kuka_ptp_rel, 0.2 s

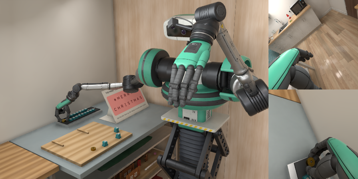R joints -39 46 62 70 62 -52 -10, 160 -797 38, 0 0 -100, 68 -73 0, 21, tips 15 26 124, 24 62 126, 6 62 126, -10 40 66, -21 39 59. L joints 91 30 -31 77 46 -113 21, 562 248 494, 0 0 -100, -100 0 0, 96, tips 15 12 123, 21 -106 124, 4 -106 125, -13 -107 122, -28 -104 102. Torso joints 343. Base. Camera 1192 578 728, -75 -59 -29, -61 79 -3

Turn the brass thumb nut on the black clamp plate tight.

R: PTP_REL {A1 -0.03, A2 -0.05, A3 0.06, A4 0.05, A5 0.01, A6 -0.02, A7 -0.03}
R: GRIP(5.1)
R: SET_thumb({thumb_x 0.3, thumb_y 9.8, thumb_z -1.8})
R: SET_index({index_x -0.7, index_y -0.3, index_z -1.5})
R: SET_middle({middle_x 0.0, middle_y 0.2, middle_z -1.6})
R: SET_ring({ring_x 0.0, ring_y -0.1, ring_z -1.0})
R: SET_little({little_x -0.2, little_y 0.1, little_z -1.0})
L: PTP_REL {A1 -0.02, A2 0.04, A3 0.04, A4 0.11, A5 0.03, A6 -0.05, A7 0.03}
